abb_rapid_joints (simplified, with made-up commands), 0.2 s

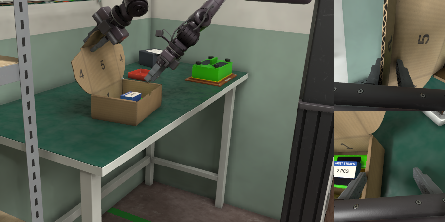R joints 62 54 -114 104 -2 -30 106, 476 -152 84, 56 29 -78, 17 -96 -24, 91. L joints 70 30 -93 97 -43 -59 41, 600 60 230, 75 1 -67, -67 -1 -75, 26. Torso joints 857. Base. Camera -69 1155 458, 32 -89 -33, -93 -36 4
T_ROB_R: MoveAbsJ [61.6,54.1,-113.6,104.3,-2.4,-30.0,106.0], v10, fine, tool0;
T_ROB_R: g_MoveTo 90.7;
T_ROB_L: MoveAbsJ [70.0,30.4,-92.6,96.9,-42.8,-59.2,41.3], v10, fine, tool0;
T_ROB_L: g_MoveTo 25.9;
Set_torso [856.6];
Set_base [0.0,0.0,0.0];

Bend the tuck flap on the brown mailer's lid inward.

T_ROB_R: MoveAbsJ [61.3,52.6,-113.7,103.3,-3.7,-31.9,106.2], v40, fine, tool0;
T_ROB_L: MoveAbsJ [66.9,28.3,-81.3,94.0,-61.1,-53.8,47.2], v300, fine, tool0;
Set_torso [855.7];
Set_base [-0.2,0.0,0.0];
